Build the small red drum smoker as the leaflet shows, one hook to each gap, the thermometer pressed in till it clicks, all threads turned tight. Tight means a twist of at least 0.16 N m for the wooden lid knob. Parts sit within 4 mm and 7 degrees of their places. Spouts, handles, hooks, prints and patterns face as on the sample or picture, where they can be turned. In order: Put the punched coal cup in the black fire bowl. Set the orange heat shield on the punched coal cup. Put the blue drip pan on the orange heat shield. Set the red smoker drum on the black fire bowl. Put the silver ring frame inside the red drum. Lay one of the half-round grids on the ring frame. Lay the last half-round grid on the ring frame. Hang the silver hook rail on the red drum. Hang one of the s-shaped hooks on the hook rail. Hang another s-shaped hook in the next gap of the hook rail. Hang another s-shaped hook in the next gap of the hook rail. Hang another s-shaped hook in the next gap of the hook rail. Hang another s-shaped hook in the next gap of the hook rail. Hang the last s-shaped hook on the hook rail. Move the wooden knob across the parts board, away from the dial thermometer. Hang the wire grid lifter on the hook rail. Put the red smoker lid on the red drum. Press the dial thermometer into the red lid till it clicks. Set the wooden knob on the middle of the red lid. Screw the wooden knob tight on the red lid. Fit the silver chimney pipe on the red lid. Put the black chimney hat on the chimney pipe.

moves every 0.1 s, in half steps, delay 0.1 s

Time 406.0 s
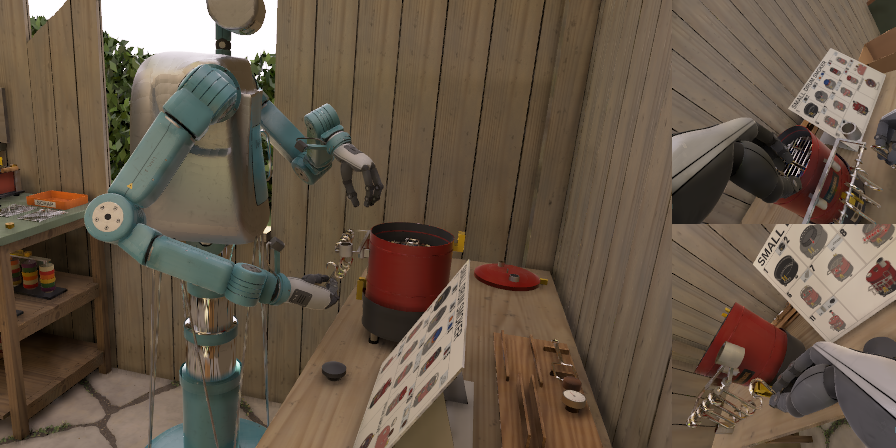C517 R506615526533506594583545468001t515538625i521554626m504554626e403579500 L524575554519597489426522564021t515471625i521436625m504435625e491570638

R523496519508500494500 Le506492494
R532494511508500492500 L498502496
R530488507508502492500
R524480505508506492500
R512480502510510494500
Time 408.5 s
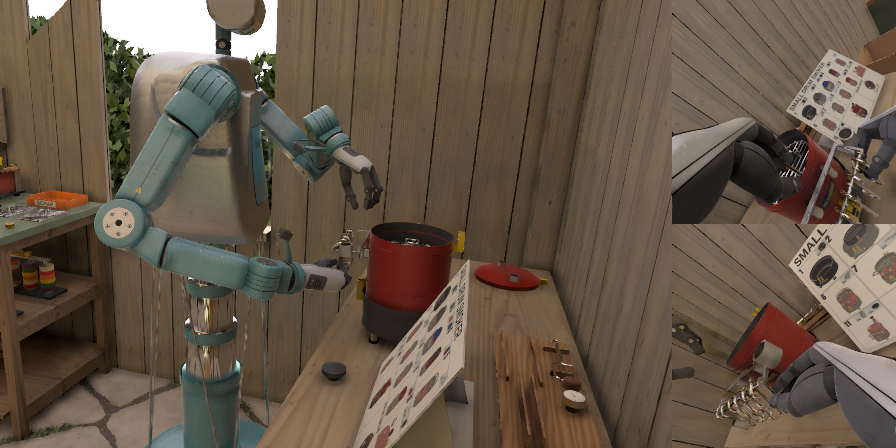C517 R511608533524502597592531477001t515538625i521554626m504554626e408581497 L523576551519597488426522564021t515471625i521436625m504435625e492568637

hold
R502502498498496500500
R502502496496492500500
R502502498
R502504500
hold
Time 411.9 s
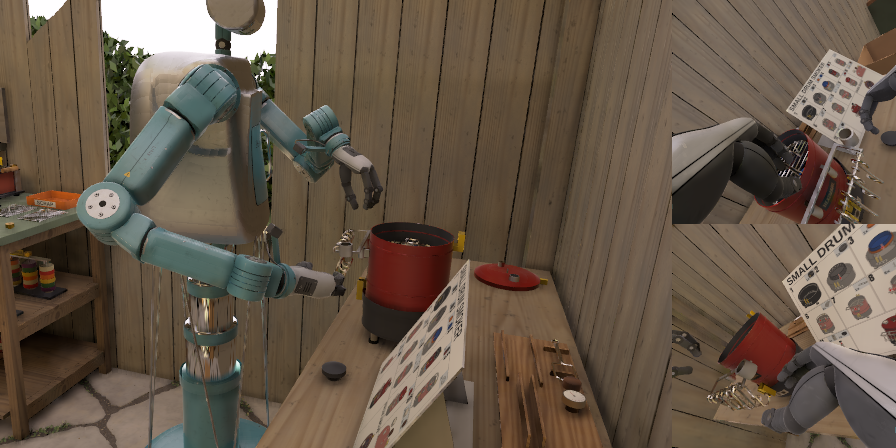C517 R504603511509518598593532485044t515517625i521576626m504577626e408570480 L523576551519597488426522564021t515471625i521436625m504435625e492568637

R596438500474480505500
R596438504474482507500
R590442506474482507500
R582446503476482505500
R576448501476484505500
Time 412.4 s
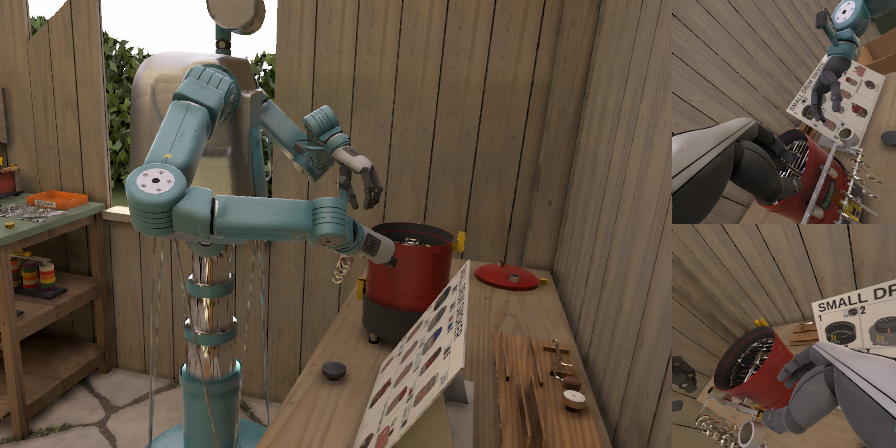C517 R526590511491539592593535494045t515517625i521576626m504577626e438557461 L523576551519597488426522564021t515471625i521436625m504435625e492568637

R572446499474484505500
R558452498476484503500
R542464500484488501500
R522480501490494502500
R508492500496498500500
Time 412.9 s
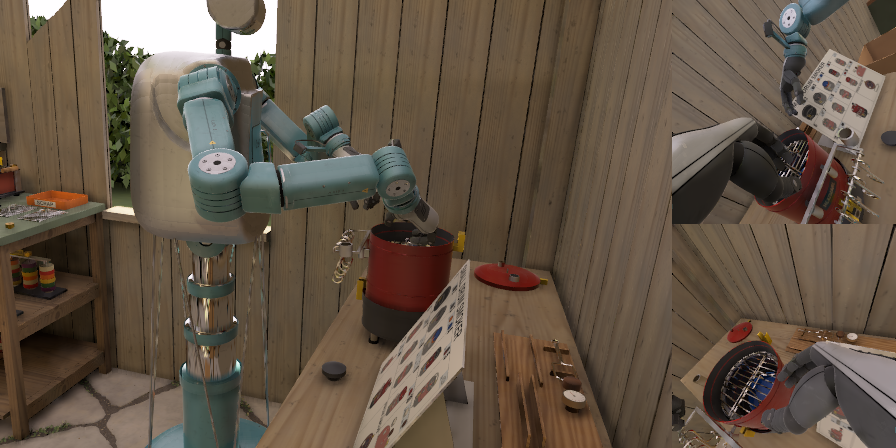C517 R543578510475557578592539501045t515517625i521576626m504577626e462550461 L523576551519597488426522564021t515471625i521436625m504435625e492568637

hold
hold
B500499501
B500493508
B501484519
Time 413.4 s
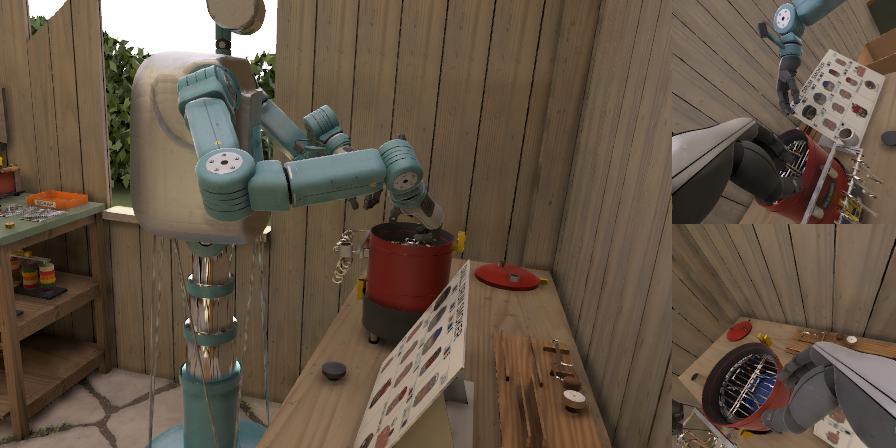C517 R545576510474559576592540501045t515517625i521576626m504577626e464550461 L523576551519597488426522563021t515471625i521436625m504435625e492568637

B502473532
R502502496 L502500496502500500500 B502463543
B503455553
B504448562
L500502498 B505442568
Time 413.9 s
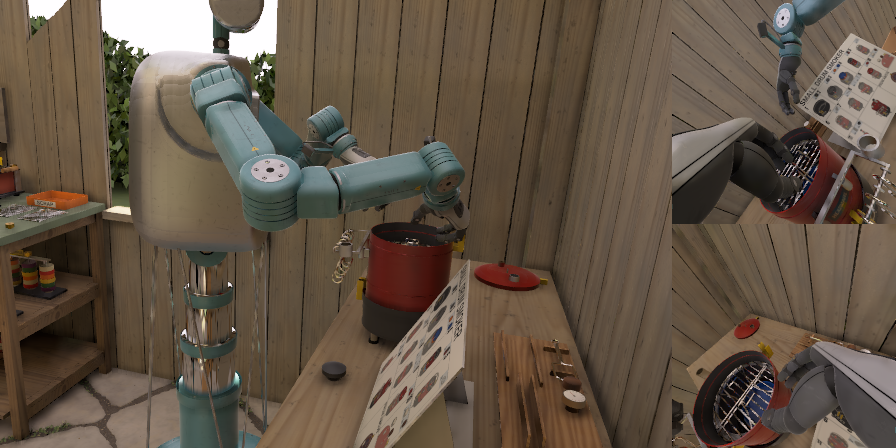C517 R558576510462559571591540515045t515517625i521576626m504577626e482550451 L530576547521598492417522551021t515471625i521436625m504435625e487568629

B506439572
B506438574
L502500501 B506438575
B506439573
B506443568
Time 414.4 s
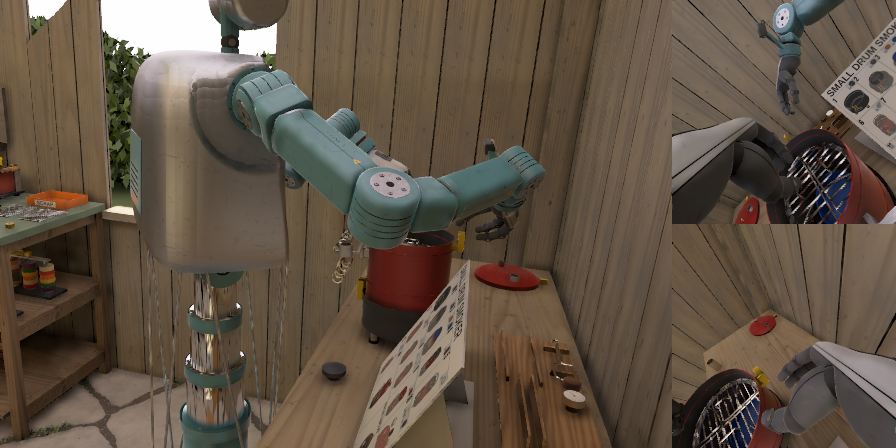C517 R581576516444559558583540540045t515517625i521576626m504577626e524550438 L544576543522598498406522526021t515471625i521436625m504435625e480568610

B505449561
B503456552
B502465542
B502474531
B501484519
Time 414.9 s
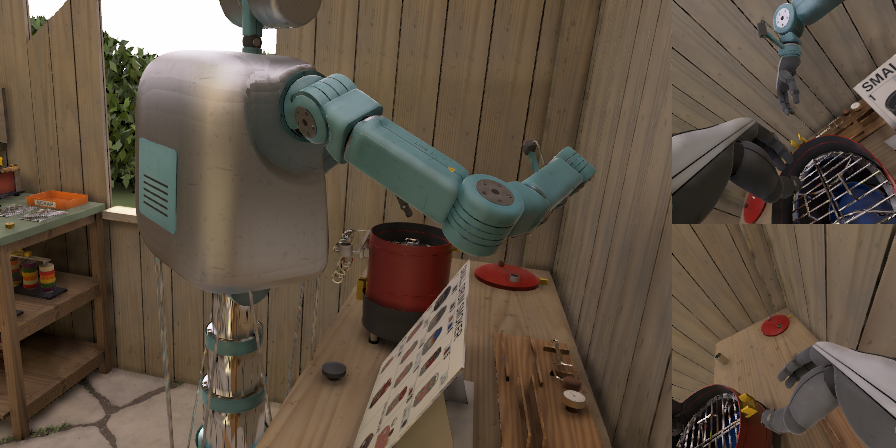C517 R596576524433559545573540556045t515517625i521576626m504577626e559550436 L555576543522598503403522506021t515471625i521436625m504435625e478568594

hold
hold
R497500500498500499500 L499498504 B500500500
R511516493495500493500 L516498509500502497500e507484514
R527538481490502487500 L535496514500504497500e512470526
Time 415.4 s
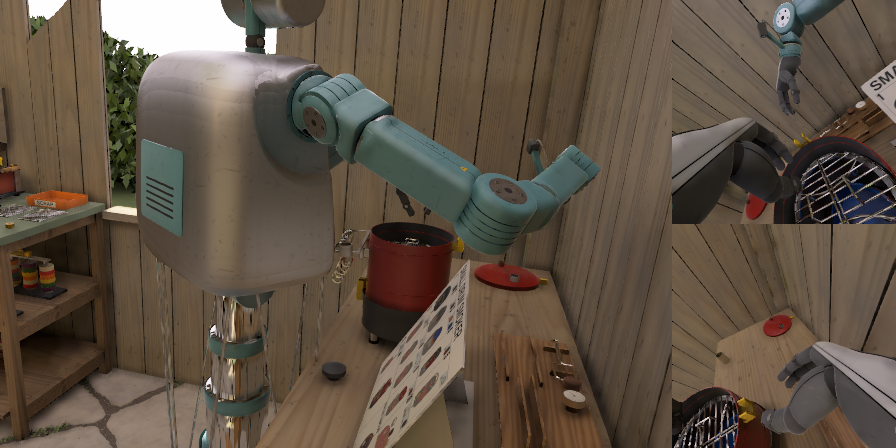C517 R598576525432560543572539558045t515517625i521576626m504577626e565550437 L556576544522597503403522504021t515471625i521436625m504435625e478568592

R538556472486504480500 L544494519498504496500e515462531
R543570466481504473500 L543494524497504495500e515460531
R547578461478504470500 L543494524498504496500e512460529
R551580456476506469500 L546494523498506496500e512460523
R547580451476506469500 L546494521498506496500e511470515
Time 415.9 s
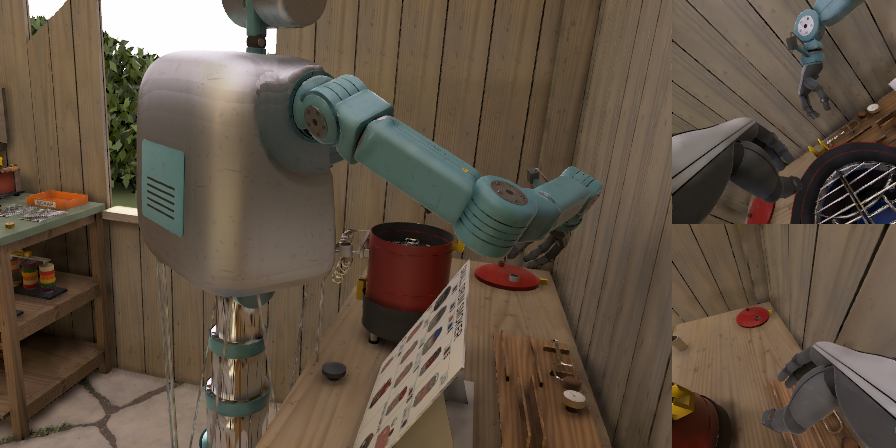C517 R608592517446576536580533551045t515517625i521576626m504577626e564550436 L566575549525597501403525507021t515471625i521436625m504435625e482558599

R544578448478504468500 L544494522497504495500e510480506
R543576447478504468500 L544492522498504493500e510476506
R541576443476506469500 L544492522500504494500e512464510
R536576439476506469500 L541496520498504496500e514460512
R535574438478504468500 L534496516498504496500e512464510
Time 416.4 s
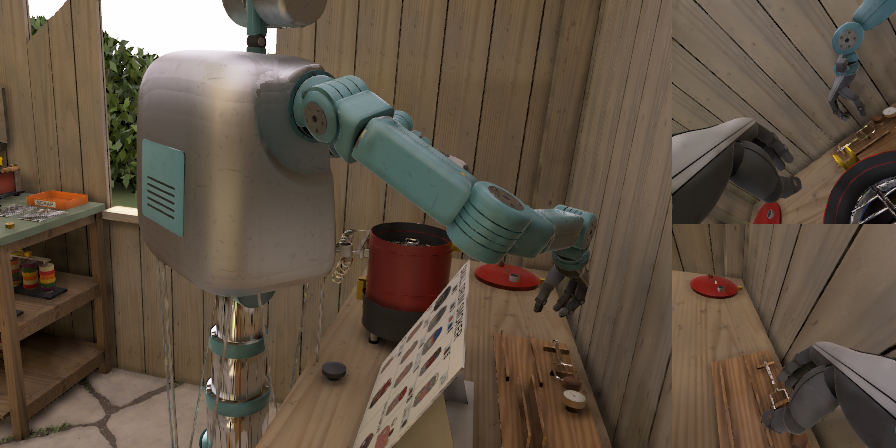C517 R622615501474595518590517540045t515517625i521576626m504577626e561552434 L580573555530596499405530511021t515471625i521436625m504435625e485550602

R531570437479504469500 L521496510
R525562440481504473500
R518548452484504479500 L500500500
R512532465489502485500
R504516483494502492500
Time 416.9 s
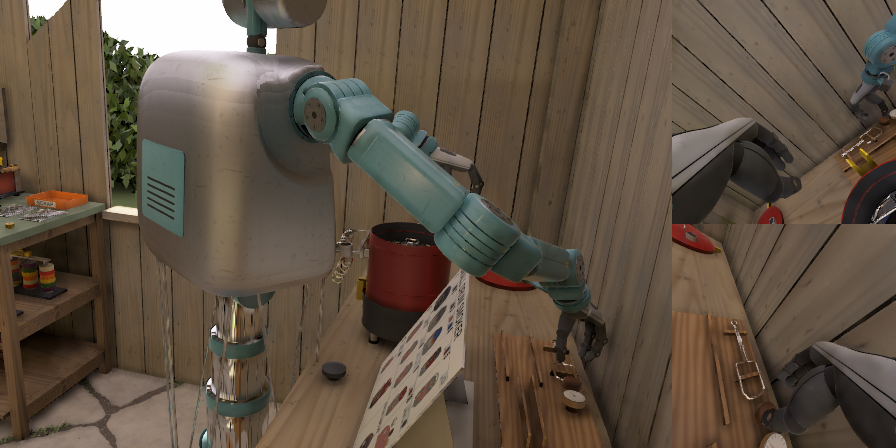C517 R629630487497600503593502536045t515517625i521576626m504577626e557556432 L584572557531595498406531513021t515471625i521436625m504435625e487545603

R502504494
hold
hold
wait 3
R498514496
R497526492
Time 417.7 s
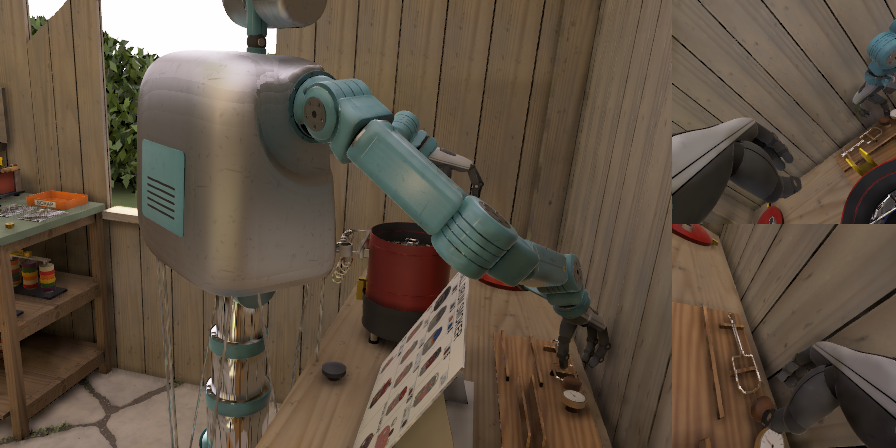C517 R630632484500600500594500535045t515517625i521576626m504577626e556557431 L583572557531595498406531512021t515471625i521436625m504435625e487546603

R497530492
R498528496
R498528499
R500526500
R500522500
